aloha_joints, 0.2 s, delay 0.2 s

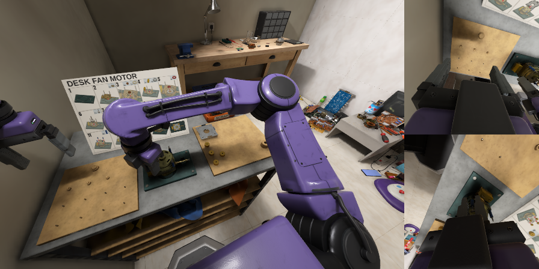R joints 117 16 84 102 -32 -105 -15, 393 29 87, 0 0 -100, 75 66 0, 18. L joints 170 13 6 97 12 -89 34, 478 269 177, 0 0 -100, 0 -100 0, 94. Torso joints 610. Base. Head -23 46. Camera 124 -31 477, 64 -27 -72, -39 -92 0
[2.959, 0.223, 0.109, 1.690, 0.207, -1.546, 0.591, 1.00, 2.039, 0.286, 1.465, 1.778, -0.550, -1.832, -0.258, 0.19, 0.610, 0.000, 0.000, 0.000, -0.401, 0.801]

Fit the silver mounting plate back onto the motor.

[2.957, 0.222, 0.110, 1.688, 0.207, -1.546, 0.592, 1.00, 2.158, 0.337, 1.469, 1.709, -0.380, -1.946, -0.216, 0.19, 0.610, 0.000, 0.000, 0.000, -0.400, 0.801]
